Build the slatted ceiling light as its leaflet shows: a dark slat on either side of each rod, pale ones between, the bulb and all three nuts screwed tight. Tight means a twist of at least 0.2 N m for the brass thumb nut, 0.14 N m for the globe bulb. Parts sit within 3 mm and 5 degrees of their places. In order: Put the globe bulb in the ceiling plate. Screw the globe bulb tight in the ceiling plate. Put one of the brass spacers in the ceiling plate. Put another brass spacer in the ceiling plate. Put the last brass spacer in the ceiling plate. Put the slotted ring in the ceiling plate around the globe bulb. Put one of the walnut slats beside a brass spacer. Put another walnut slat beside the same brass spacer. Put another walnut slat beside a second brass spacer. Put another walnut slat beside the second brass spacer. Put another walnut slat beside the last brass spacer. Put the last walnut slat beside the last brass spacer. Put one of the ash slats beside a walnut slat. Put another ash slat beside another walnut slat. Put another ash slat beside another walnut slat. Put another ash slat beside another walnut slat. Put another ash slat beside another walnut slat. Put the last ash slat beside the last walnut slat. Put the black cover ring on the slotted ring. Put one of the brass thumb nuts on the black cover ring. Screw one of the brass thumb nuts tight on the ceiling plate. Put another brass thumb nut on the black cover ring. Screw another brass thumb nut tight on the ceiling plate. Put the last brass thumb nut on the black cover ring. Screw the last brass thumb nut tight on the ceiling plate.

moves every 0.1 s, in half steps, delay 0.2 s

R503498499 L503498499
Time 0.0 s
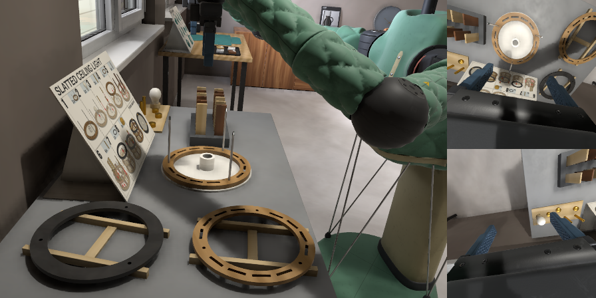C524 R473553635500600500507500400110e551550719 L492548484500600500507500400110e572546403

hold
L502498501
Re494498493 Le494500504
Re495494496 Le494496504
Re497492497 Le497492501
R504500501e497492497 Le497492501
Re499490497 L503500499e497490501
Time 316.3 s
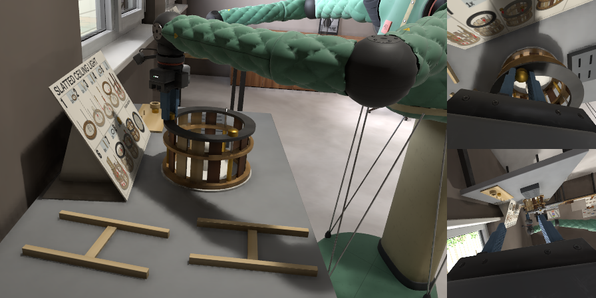C524 R487573683492542410600499490066e615527757 L469588491500600500549500587025e566531409

L503496499500500500509
hold
hold
L501498498500492500500
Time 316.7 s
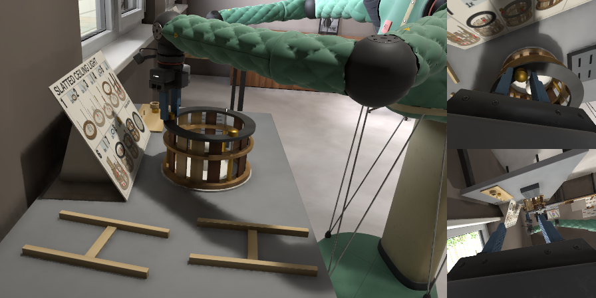C524 R487573683492542410600499490066e615527757 L469588491500600500549500587034e566531409

L501498498500454500500
L503498499500412500500e492510510
L503498499500390500500
L503498499499386502500
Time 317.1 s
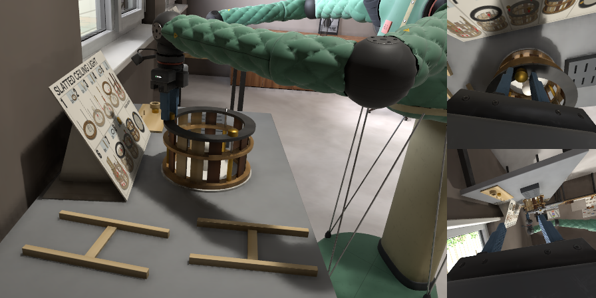C524 R487573683492542410600499490066e615527757 L469588491500600500529500596034e566532409

L503498499499386502500e492512510
L503498499500388500500
L503496499500386500500
L503498499500384500500
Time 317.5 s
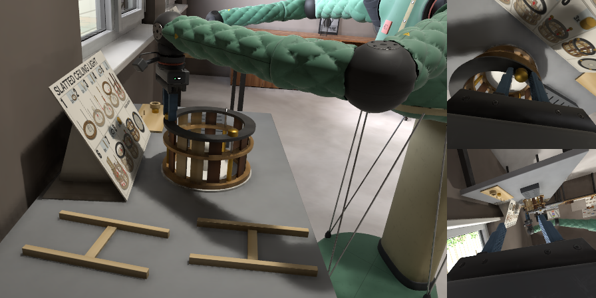C524 R487573683492542410600499490066e615527757 L469588491500600500451500587034e567534409

L503498499500384500500e491514512
L503498497500388500500
L503498497500384500500
L503498499500386500500e491514512
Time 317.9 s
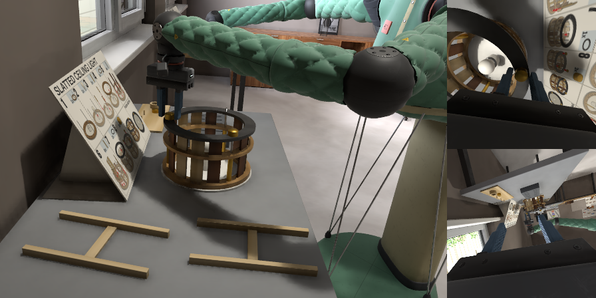C524 R487573683492542410600499490066e615527757 L469588491500600500403500523034e567536410

L501498498500386500500
L501498498500388500500
L503498499500384500500e491518514
L503496499500386500500
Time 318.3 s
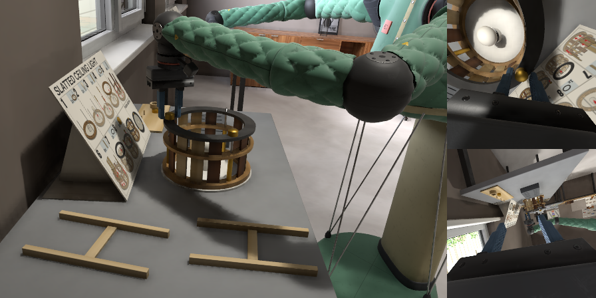C524 R487573683492542410600499490066e615527757 L469588491500600500417500444034e567538410

L503496497500386500500
L503498497500386500500e491516514
L503498499500386500500
L503498499500386500500
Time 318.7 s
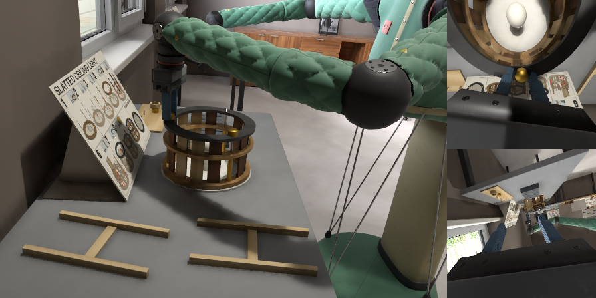C524 R487573683492542410600499490066e615527757 L469588491500600500485500401034e567541411

L503500499500386500500e491516514
L501498498500384500500
L501496498500388500500
L503498499500388500500
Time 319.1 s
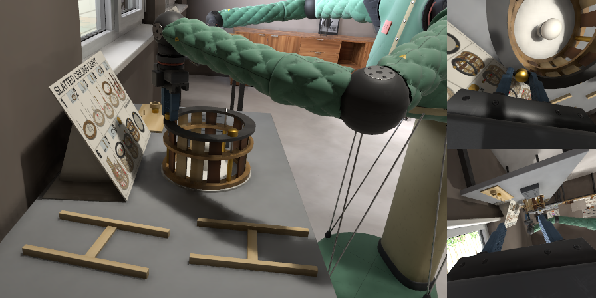C524 R487573683492542410600499490066e615527757 L469588491500600500563500422034e567544411

L503496499500384500500e492520516
L503498499498384499500
L503498499498388499500
L503500499499394502500e493522514
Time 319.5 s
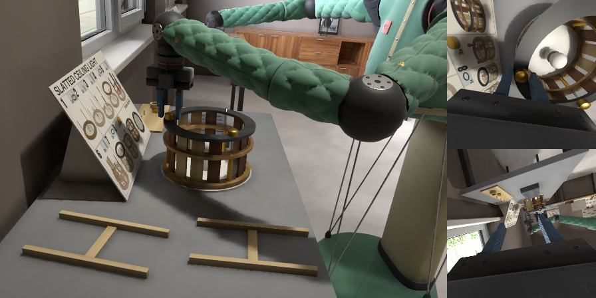C524 R487573683492542410600499490066e615527757 L469588491500600500600500493034e568548413

L503498497499432502500
L503496497500472500500
L503496499
L501498498500500500466
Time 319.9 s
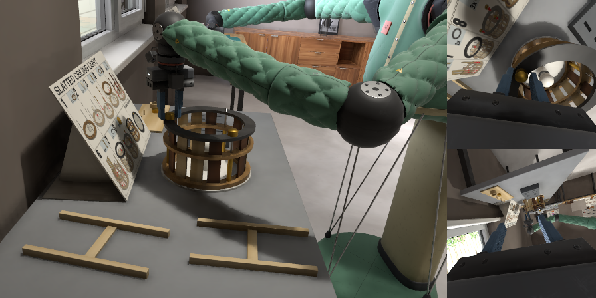C524 R487573683492542410600499490066e615527757 L469588491500600500586500551034e568551414

hold
hold
L503496499
L503496499500508500500
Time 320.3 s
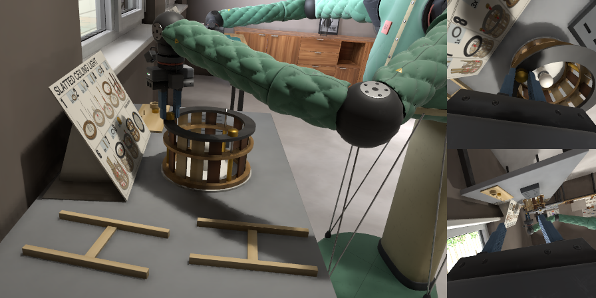C524 R487573683492542410600499490066e615527757 L469588491500600500586500552025e568551414

L503496499502546501500
L503496499502588501500e492486504
L503496499500610500500
L503496499500612500500
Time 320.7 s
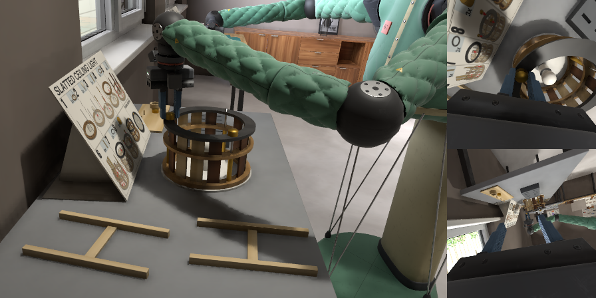C524 R487573683492542410600499490066e615527757 L469588491500600500595500531025e568551414

L503496499500614500500e488482504
L501496498500612500500
L501496498502614501500
L501496498502612501500e490486505
